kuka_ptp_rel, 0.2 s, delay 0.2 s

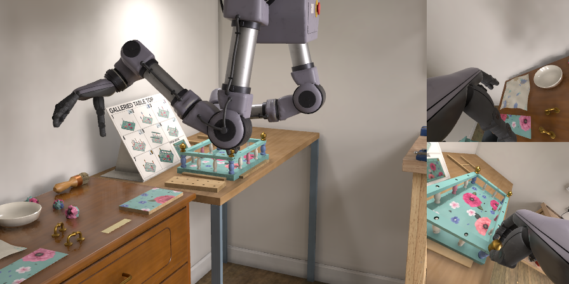R joints -21 -2 104 -38 -92 106, 243 -365 110, 1 1 -100, -25 -97 -1, 18, tips 14 30 124, 22 63 124, 5 63 125, -12 43 56, -28 40 51. L joints 0 8 130 155 87 -164, 465 288 316, 12 34 -93, -88 -40 -26, 96, tips 15 12 123, 26 -105 124, 5 -106 125, -16 -106 122, -40 -102 103. Torso joints 667. Base. Camera -279 1528 604, 29 -93 -23, -96 -29 -1

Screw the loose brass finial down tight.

R: PTP_REL {A1 1.39, A2 0.74, A3 -0.79, A4 2.53, A5 -3.07, A6 4.66}
R: GRIP(3.8)
L: PTP_REL {A1 0.02, A2 -0.05, A3 -0.02, A4 -0.03, A5 -0.02, A6 -0.02}
